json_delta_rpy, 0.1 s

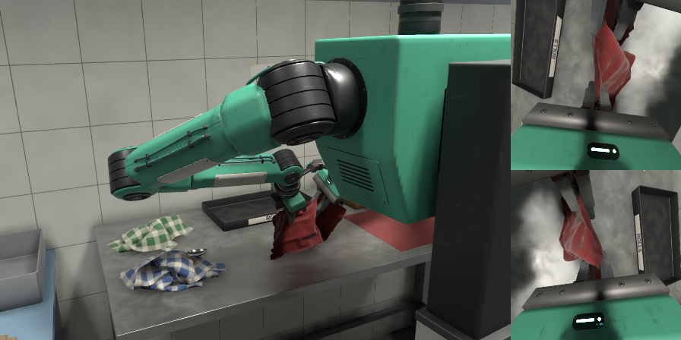R 454 -72 107, 41 37 -83, 90 -2 43, 15. L 452 13 106, 42 -32 -85, -90 -1 -44, 6. Base. Camera -508 642 567, 85 -46 -27, -48 -87 -3

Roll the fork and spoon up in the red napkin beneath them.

{"right": {"position": {"x": -1.1, "y": 0.1, "z": -0.4}, "rotation": {"roll": 0.0, "pitch": 4.0, "yaw": -0.1}, "grip": 0.09}, "left": {"position": {"x": -1.0, "y": 0.2, "z": 0.2}, "rotation": {"roll": 0.1, "pitch": 4.1, "yaw": 0.0}, "grip": 0.05}}
